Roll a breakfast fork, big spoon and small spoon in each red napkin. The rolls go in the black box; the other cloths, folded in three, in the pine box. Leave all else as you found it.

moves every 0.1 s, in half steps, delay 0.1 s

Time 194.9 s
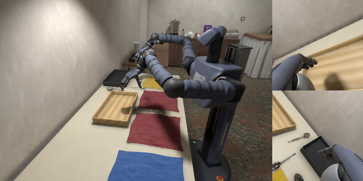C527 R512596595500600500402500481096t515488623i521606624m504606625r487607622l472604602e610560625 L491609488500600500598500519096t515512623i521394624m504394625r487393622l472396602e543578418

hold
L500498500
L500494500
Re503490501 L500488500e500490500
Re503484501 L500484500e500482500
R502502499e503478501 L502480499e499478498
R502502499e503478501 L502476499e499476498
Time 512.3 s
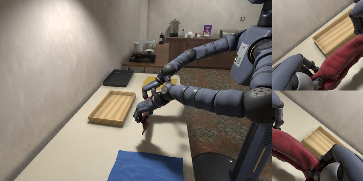C527 R517619458494599489400494503000t524541623i519555627m504541623r487547621l472549609e591569529 L510619418498599513595506468000t518453620i521435628m502450626r487433621l472431609e582554341

R498466515501500509500e499484522 L498466515501500509500
R498466520501500509500e500484523 L498464520501500509500
R499464522502500511500e501484525 L496464521501500509500
R497464523503500510500 L497466523503500510500
R497466523503500510500 L497466523503500510500
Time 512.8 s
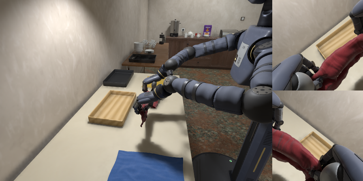C527 R516610463485598490401485504000t524541623i519555627m504541623r487547621l472549609e591565535 L509610422490598514594514469000t518453620i521435628m502450626r487433621l472431609e582553341

R497466523501500509500 L497466523502500511500
R498470520501500509500 L496468521501498509500
R498478515501500506500 L498478515501498506500
R499486510502498503500 L499486510
R500492504501498502500 L499492503501500502500
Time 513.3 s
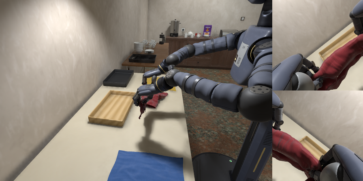C527 R515603468478597492402478504000t524541623i519555627m504541623r487547621l472549609e592563540 L508603427482597515593522469000t518453620i521435627m502451626r487433621l472431609e580554342

L500496500
hold
hold
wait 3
B500500498
B501500492
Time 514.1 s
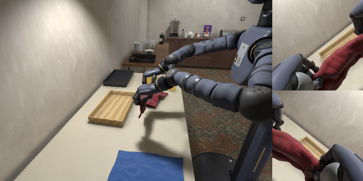C527 R515602468478597492403478503000t524541623i519555627m504541623r487547621l472549609e592562541 L508602428482597516592522469000t518453620i521435628m502451626r487433621l472431609e580554343

B502500482
B503500472
R499500505 L499500505 B503500462
R501500506 B504500454
B505500446
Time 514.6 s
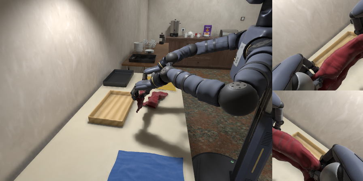C527 R515602483477597494403478512000t524541623i519555627m504541623r487547621l472549609e598562547 L505602443483597517589522461000t518453620i521435627m502451626r487433621l472431609e571554350

L501498502 B506500440
R499500503500502500500 B507500433
B507500428
B508499423
R504498502 L501498502 B508499420
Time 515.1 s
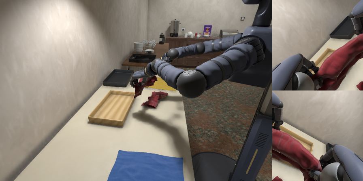C527 R523602519476597500409478536000t524541623i519555627m504541623r487547621l472549609e618562561 L504602483488597521577522441000t518453620i521435627m502451626r487433621l472431609e547554375

B508499418
B508499417
L502498499500500500500 B508499417
B508499418
B508499421
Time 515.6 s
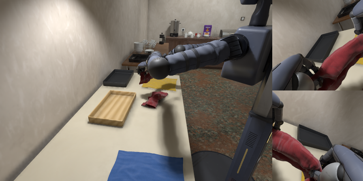C527 R546602561477597507424478561000t524541623i519555627m504541622r487547621l472549609e649562572 L516602532495597523556522420000t518453620i521435627m502451626r487433621l472431609e525554417

B508499424
B507499429
B506500434
B506500440
B505500447
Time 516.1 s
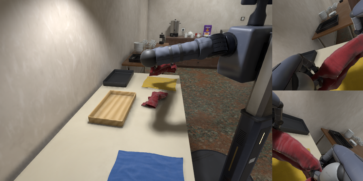C527 R575602591480597512443478579000t524541623i519555627m504541622r487547621l472549609e678562574 L539602571501597524533522408000t518453620i521435627m502451626r487433621l472431609e517554458

R499500498 L499498498 B504500455
B504500464
R498498497 L498498497 B503500473
R498498497 B502500482
R498498497500498500500 L497500495
